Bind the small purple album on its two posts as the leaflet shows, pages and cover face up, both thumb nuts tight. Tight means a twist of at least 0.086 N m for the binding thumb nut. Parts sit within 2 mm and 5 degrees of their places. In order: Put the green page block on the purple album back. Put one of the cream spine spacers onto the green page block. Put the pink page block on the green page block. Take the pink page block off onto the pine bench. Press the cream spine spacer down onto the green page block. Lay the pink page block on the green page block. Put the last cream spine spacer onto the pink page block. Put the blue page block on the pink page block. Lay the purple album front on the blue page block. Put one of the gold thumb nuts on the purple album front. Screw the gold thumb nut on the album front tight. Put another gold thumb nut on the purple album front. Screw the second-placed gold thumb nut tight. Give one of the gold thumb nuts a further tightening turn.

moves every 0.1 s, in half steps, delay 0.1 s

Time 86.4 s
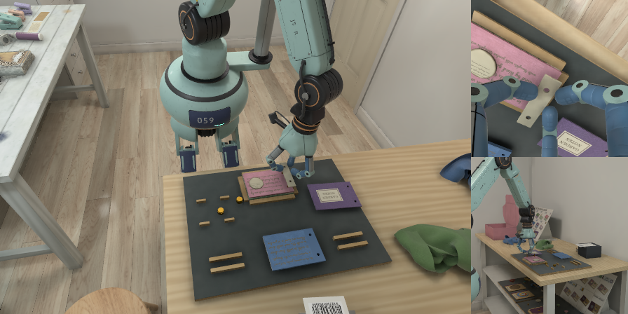C546 R539640377493600500598507521021t500477633i512509632m485509631e508510419

R500510500
R500510500
R500510500
R500512500
R500512500
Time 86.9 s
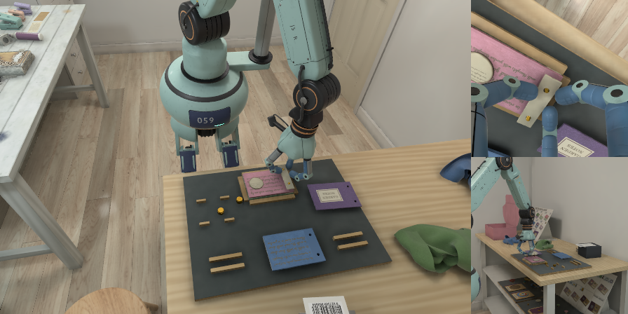C546 R539643377493600500598507521021t500477633i512509632m485509631e509511417

R500510500
R500510500
R500510500
R500506500
hold
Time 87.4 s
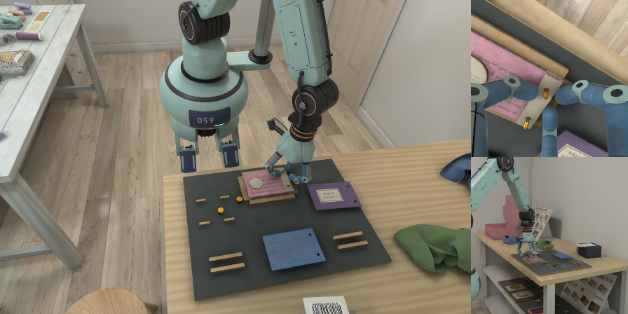C546 R539646377493600500598507521021t500477633i512509632m485509631e510513416

hold
Rt500503498i500497499
Rt500501500i500499500m500499500
R500498500t500498500i501501500m499501500
R500494500t500496500i504502500m497502500
R500480500t500493500i508505500m494504500
